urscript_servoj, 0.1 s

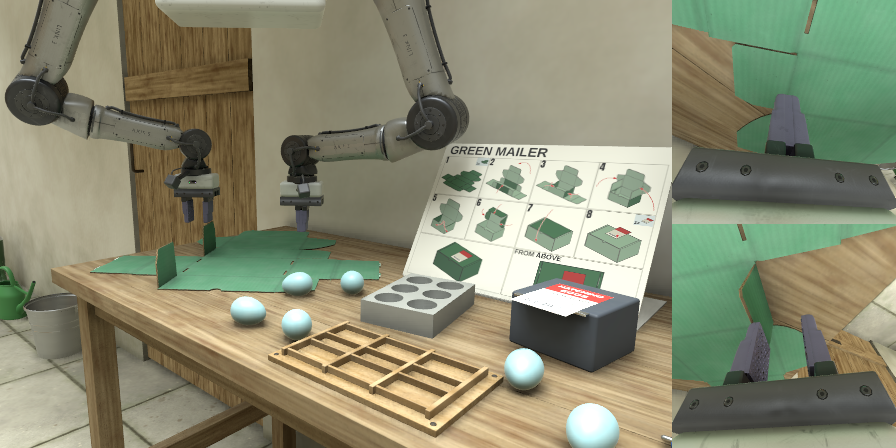R joints -20 37 -101 108 -27 -76 -64, -175 -144 89, 0 0 -100, -17 -99 0, 35. L joints 8 25 -127 109 -8 -84 -65, -118 105 74, 0 0 -100, -16 -99 0, 0. Torso joints 602. Base. Camera 1044 96 291, -98 7 -18, 8 100 0
servoj([-0.3530, 0.6530, -1.7544, 1.8930, -0.4744, -1.3297, -1.1219]) # right
rq_move(160) # right
servoj([0.1338, 0.4310, -2.2186, 1.8989, -0.1454, -1.4685, -1.1324]) # left
rq_move(255) # left
set_torso([0.602])
set_base([0.000, 0.000, 0.0000])

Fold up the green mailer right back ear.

servoj([-0.3455, 0.6330, -1.7460, 1.9181, -0.4568, -1.3656, -1.1497]) # right
rq_move(153) # right
rq_move(254) # left
set_base([0.000, 0.000, -0.0001])
